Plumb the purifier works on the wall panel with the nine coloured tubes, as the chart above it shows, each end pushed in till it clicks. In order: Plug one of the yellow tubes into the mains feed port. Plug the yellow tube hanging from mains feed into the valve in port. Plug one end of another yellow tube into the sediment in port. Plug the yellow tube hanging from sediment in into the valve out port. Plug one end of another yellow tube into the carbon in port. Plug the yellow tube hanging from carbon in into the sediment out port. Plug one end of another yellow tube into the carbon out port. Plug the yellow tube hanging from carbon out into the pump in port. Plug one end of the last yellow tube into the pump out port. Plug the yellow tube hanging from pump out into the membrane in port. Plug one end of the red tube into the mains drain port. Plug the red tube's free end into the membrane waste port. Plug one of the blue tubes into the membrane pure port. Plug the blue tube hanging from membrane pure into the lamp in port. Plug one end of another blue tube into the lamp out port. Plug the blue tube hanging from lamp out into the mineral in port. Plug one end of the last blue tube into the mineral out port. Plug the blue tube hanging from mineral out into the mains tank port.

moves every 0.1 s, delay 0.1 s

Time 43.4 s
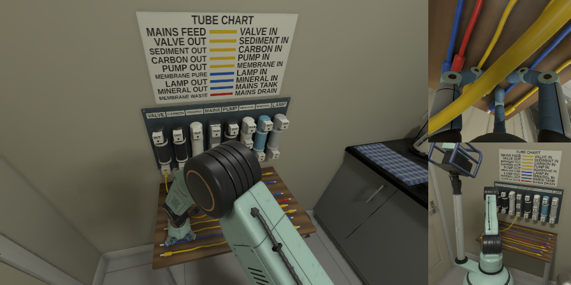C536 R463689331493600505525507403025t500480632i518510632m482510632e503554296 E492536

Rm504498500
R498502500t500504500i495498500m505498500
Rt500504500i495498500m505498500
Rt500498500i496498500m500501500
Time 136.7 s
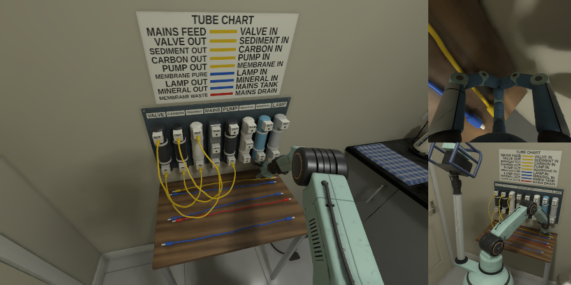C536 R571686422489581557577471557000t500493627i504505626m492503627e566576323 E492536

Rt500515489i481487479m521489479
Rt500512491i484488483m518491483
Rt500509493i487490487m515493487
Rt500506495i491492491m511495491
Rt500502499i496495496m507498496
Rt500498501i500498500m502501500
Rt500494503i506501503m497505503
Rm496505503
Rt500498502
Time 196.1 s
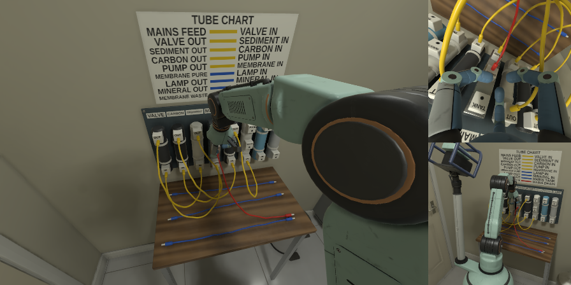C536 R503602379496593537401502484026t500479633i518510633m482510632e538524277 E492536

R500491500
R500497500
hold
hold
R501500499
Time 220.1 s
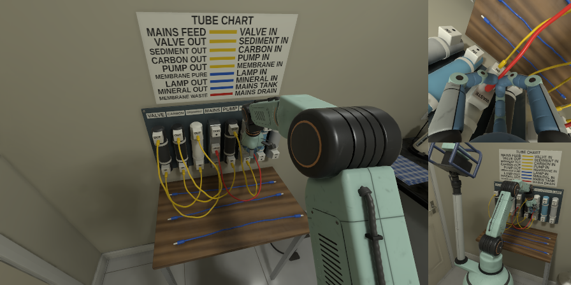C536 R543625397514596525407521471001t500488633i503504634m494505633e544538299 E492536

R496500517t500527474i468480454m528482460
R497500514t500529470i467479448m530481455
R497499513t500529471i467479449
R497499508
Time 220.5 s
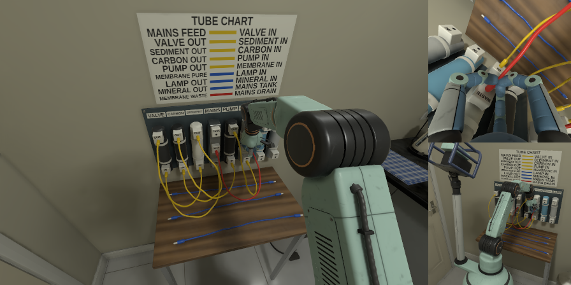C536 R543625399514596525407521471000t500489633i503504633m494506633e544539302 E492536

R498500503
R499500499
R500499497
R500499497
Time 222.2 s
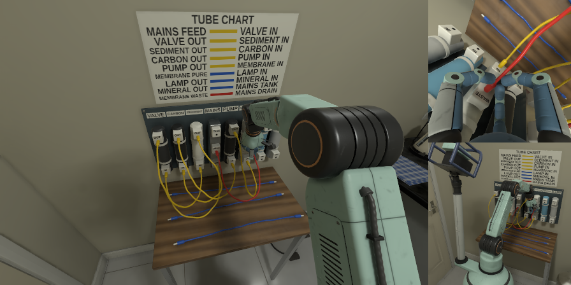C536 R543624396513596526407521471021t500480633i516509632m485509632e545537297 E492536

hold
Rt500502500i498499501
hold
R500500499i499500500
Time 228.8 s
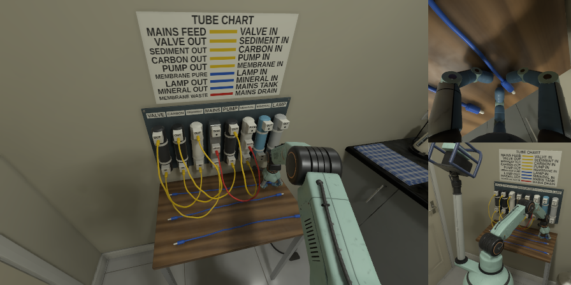C536 R578689403511598517581481555025t500480632i518511632m482510632e562575324 E492536

R502501500i496498500m504498500
Rt500503500i496498500m504498500
Rt500503500i496498500m504498500
R500502500t500504500i500501500m499500500
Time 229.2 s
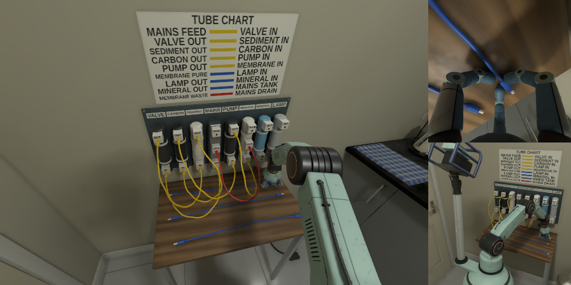C536 R579689403511598517581481555016t500485632i514508633m486508633e562575324 E492536

Rt500504500i500501499
Rt500504500
Rt500504501m500501500
Rt500504501
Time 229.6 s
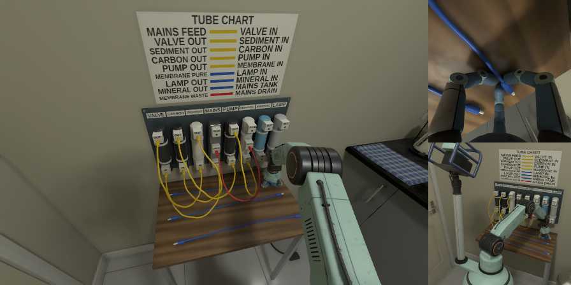C536 R579690403511598517581481555013t500490632i514509632m485508633e562575324 E492536

R500501500t500504501
Rt500504500
Rt500505500i500499500
Rt500505500
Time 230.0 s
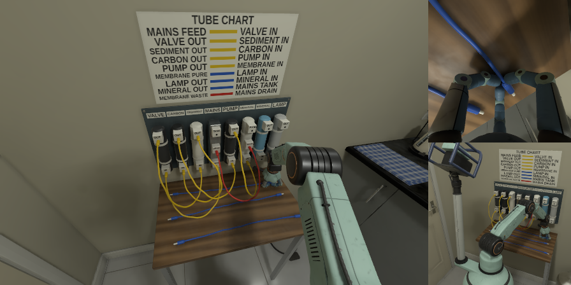C536 R579690403511598517581481555010t500495632i514509633m485509633e562575324 E492536

Rt500503500
Rt500510491i485490488m515491488
Rt500520480i473482472m527484473
Rt500523476i471480465m528483468
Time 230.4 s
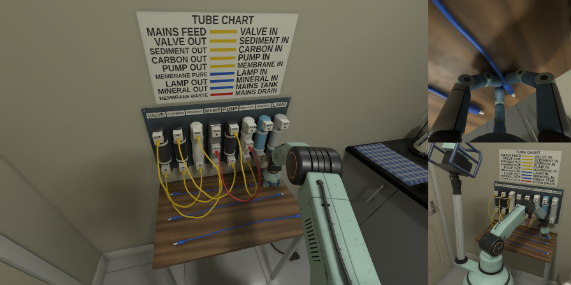C536 R579690403511598517581481555003t500498631i512510632m490505629e562575324 E492536

Rt500522478i472481467m526486472
Rt500518483i475482474m523487477
Rt500515487i478483480m520489482
Rt500512490i482485485m516492487
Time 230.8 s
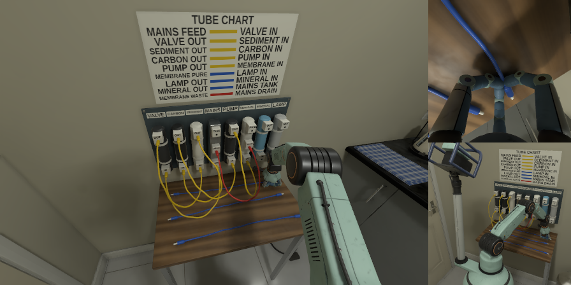C536 R579690403511598517581481555001t500500630i511510631m491504630e562575324 E492536

Rt500512491i483486486m515492488
Rt500513490i482486485m515492487
hold
Rm516492486
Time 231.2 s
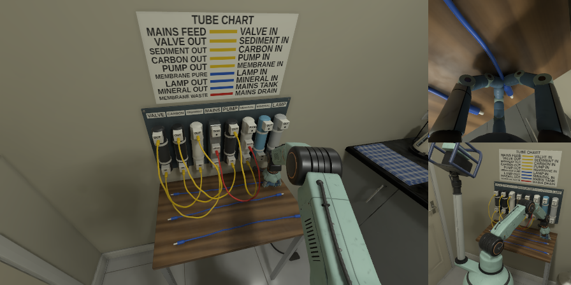C536 R579690403511598517581481555001t500499632i511510632m491504631e562575324 E492536

hold
R500497499
R500494498
R501490494
R503487490500499500500
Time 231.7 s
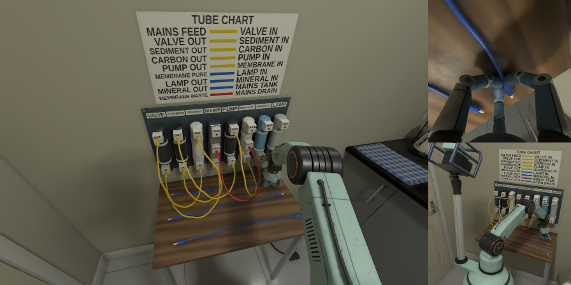C536 R579688402511598517581481555001t500499632i511510632m491504631e562572323 E492536

R505484484500496500500
R508483478500494500500
R512480474499490499500
R515475473498487499500
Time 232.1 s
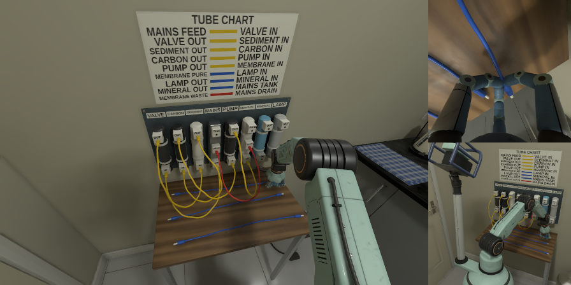C536 R582681394510598518577481561001t500499632i511510632m491504631e564561317 E492536

R517467475497483499500t500515487i480485482m518491484
R517460479496479498500t500517484i477483477m521489479
R516452486496476496500t500520481i474481473m524488475
R515447491496476496500t500522478i472480468m526486471
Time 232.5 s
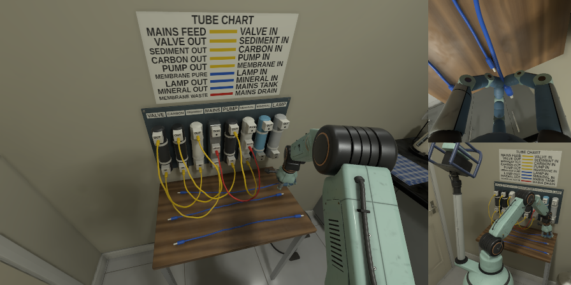C536 R589666384508598517556481580001t500500631i511510632m491504631e566548307 E492536

R512444494496477496500t500524475i470479463m528485466
R510442496496477495500t500525472i468477458m530484461
R508442498497477495500
R507443499497478495500
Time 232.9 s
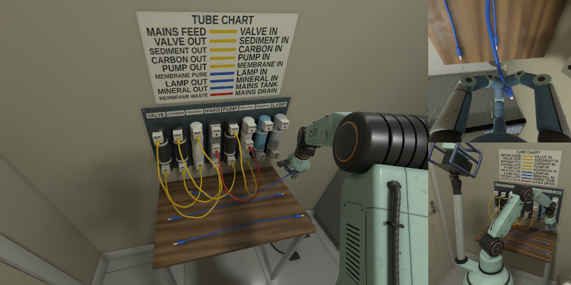C536 R594641382509598516524483596001t500501631i510511632m492504631e566538297 E492536

R506442499498478496500
R504441500499478497500
R502442500499479498500
R500443501499479499500
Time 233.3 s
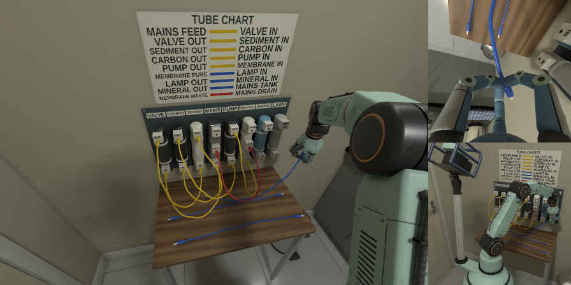C536 R596615382509598517490484598001t500501631i510511632m492504631e564532290 E492536

R499444501499479500500
R497444501500480500500
R495447501500481500500
R494451500500482500500
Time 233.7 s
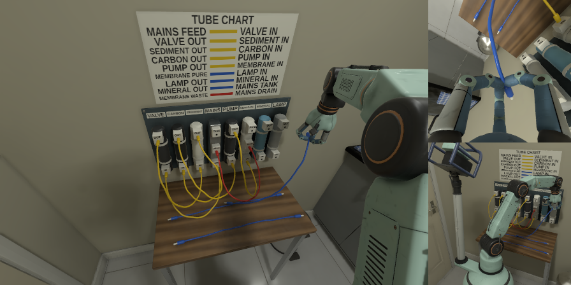C536 R595591382504598519461484591001t500501631i510511631m492504631e565530288 E492536

R494455500500484500500
R493458500499485500500
R490461500499486500500
R487463500500487501500
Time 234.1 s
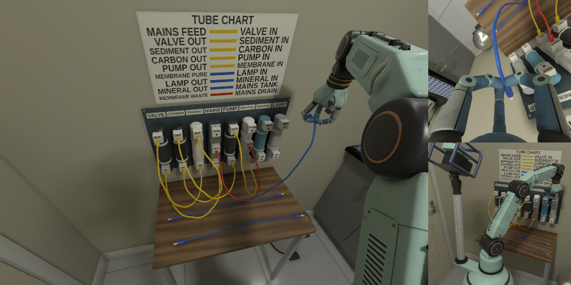C536 R592571382500598519440485578001t500501631i510511631m492504631e566533291 E492536

R481470500500489501500
R475479501500491500500
R467494503500493500500
R462509505500496500500
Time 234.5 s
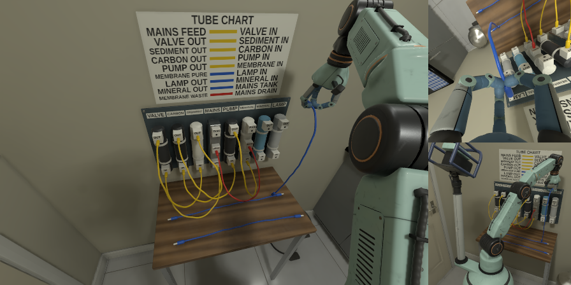C536 R583560382497598519428485568001t500501631i510511631m492504631e564534294 E492536

R460523507t500524474i469477461m529484463
R461533509t500522478i472479467m526485469
R465538509t500522477i471478466m527485468
R470537508t500524474i469477461m529484463
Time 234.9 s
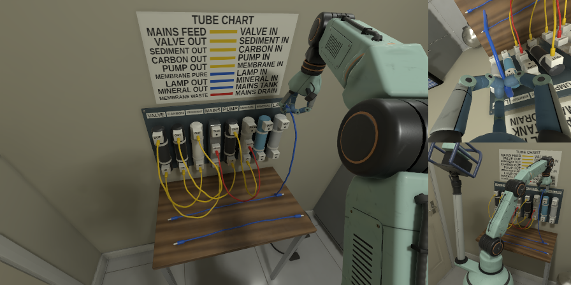C536 R566571386496598519427485566001t500501631i510511632m492504631e556531290 E492536

R474534507500501501500t500525472i468477458m530484460
R478532506
R481530505500501500500
R483528504t500524474i469477461m529484463
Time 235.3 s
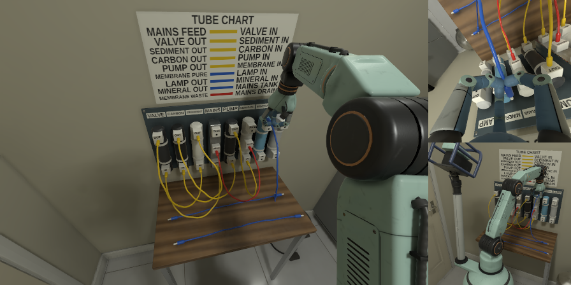C536 R555586388496598518427485567001t500501631i510511632m492504631e553531290 E492536

R486526502
R489524501t500522477i471478466m527485468
R491520501t500519481i474480472m524487474
R493516501500501500500t500517485i477482478m521489479
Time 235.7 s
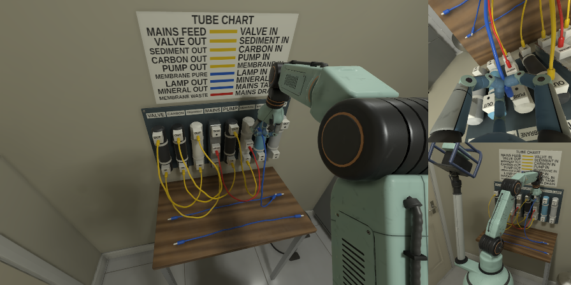C536 R549597389496598518428485567001t500501631i510511632m492504631e551531291 E492536

R495512500t500514489i481484484m517491485
R497508500t500513489m516491485
Rt500514488m517491485
hold
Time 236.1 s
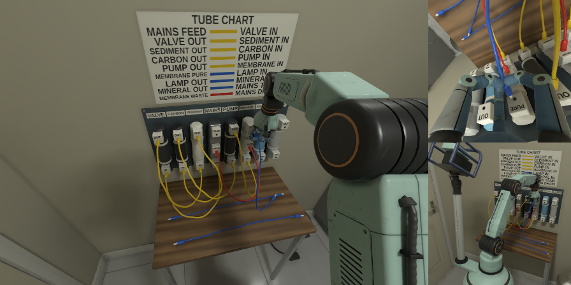C536 R547602389497598518428485568001t500500633i511510633m491504632e550531291 E492536

hold
hold
hold
hold
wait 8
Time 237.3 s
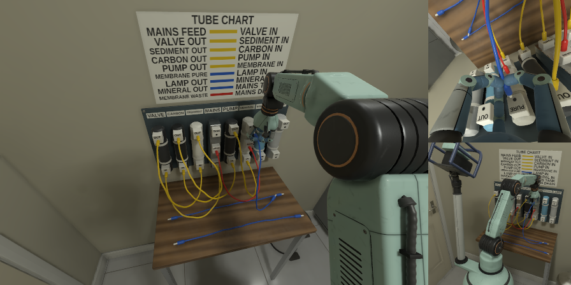C536 R547602390497598518428485568001t500500633i511510633m491503632e550531291 E492536

hold
hold
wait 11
R500500502500497500500
R500501505500494500500
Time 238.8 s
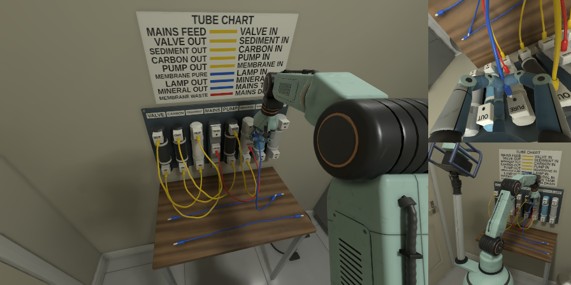C536 R547602390496598518427485567001t500500633i511510633m491503632e550532291 E492536

R500501507500493500500
R500500507500493501500
R500499507i480485482
R500500506
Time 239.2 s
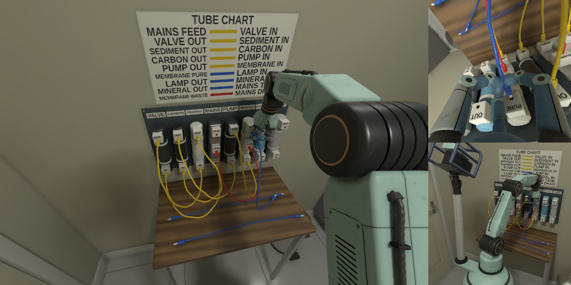C536 R547602393494598518422484560001t500500633i511510633m491503632e551534294 E492536

R499499507
R498498507
R498499508
R498499510501499500500t500516486i479484480m519491482
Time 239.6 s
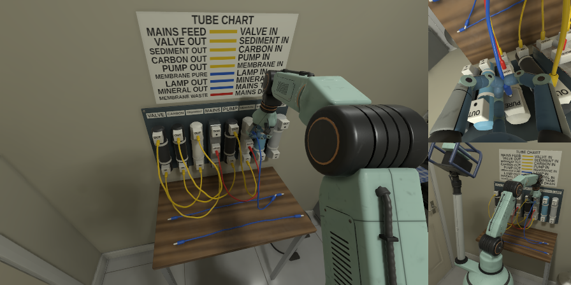C536 R546601396494598518422484560001t500500633i511510633m491503632e551536298 E492536

R498500513t500518482i475482474m523489477
R497501515t500521479i473481470m525488473
R496500517t500524476i470480465m528487468
R495501520t500526472i468480460m529487463
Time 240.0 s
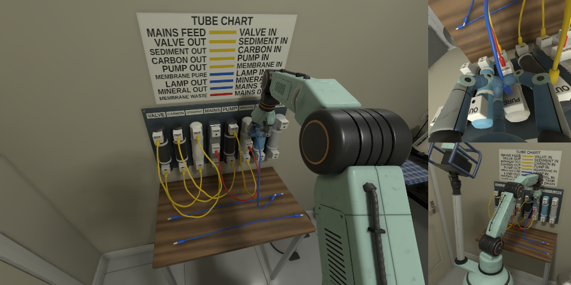C536 R546601399494598518421484559001t500498633i511508634m491501632e550539302 E492536

R496501520t500529468i467479454m531486457
R496501517
R498501510
R500501503
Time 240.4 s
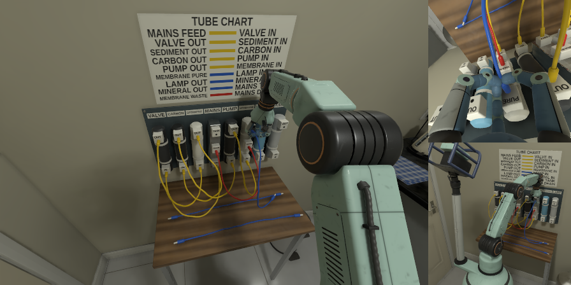C536 R545601400493598519421484559001t500496633i511506634m491499632e550539302 E492536

R500501499m531488458
R500501497i467481455
Rt500528469
R500500500
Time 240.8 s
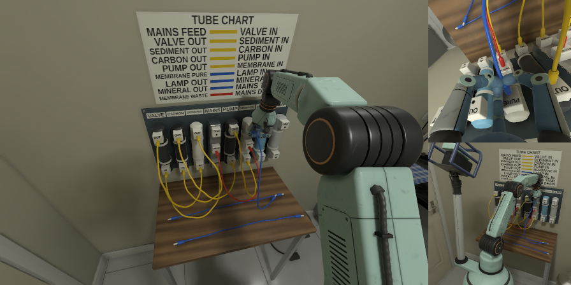C536 R546601397494598519421484559000t500499632i510508633m491501632e551537298 E492536

hold
hold
R499500504t500525474i469480461m529487464
R499500507t500522478i472481468m527488470
R498499508
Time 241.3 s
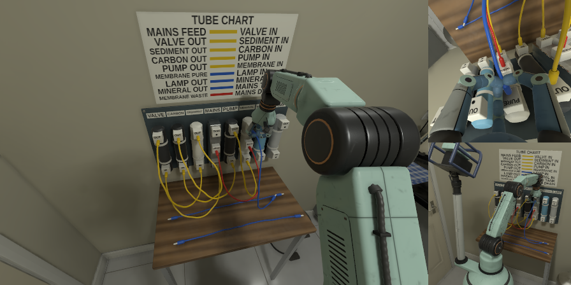C536 R546601398494598518421484559000t500499633i510508633m491501632e550538300 E492536

R498498509t500525474i469480462m529487464
R496499510t500527470i468480456m531487459
R495501511t500528468i467479453m531486456
R496502516
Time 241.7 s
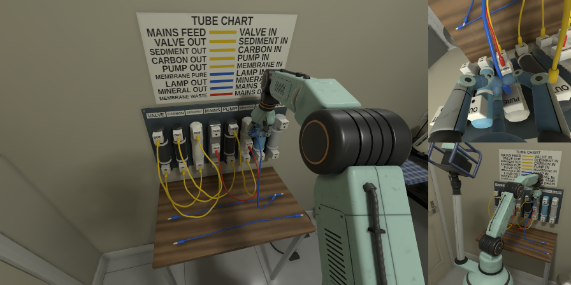C536 R545601399494598518421484559000t500499633i510507634m491500632e550539301 E492536

R496503521t500528469
R497502521500500499500i467480454m531487457
R499500519
R498499519
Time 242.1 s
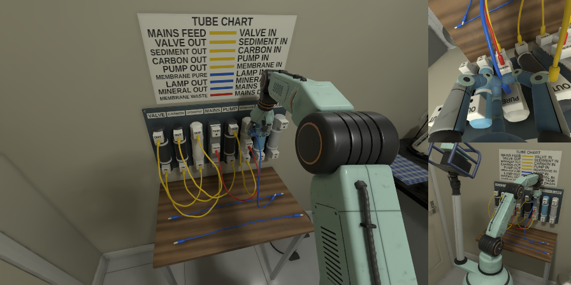C536 R545601401494598518421484560001t500497633i511506634m491498632e550541305 E492536

R496499519
R496500520
hold
hold
